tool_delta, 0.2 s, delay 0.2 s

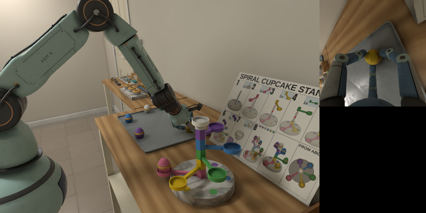R 99 427 928, 42 74 52, -46 67 -58, 38, tips 0 -25 147, 23 13 147, -25 15 147. Base. Camera 1344, -3 33 94, 100 8 0

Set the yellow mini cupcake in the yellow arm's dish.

R505492476500500500485t500503499i495497498m504497498 B500500500
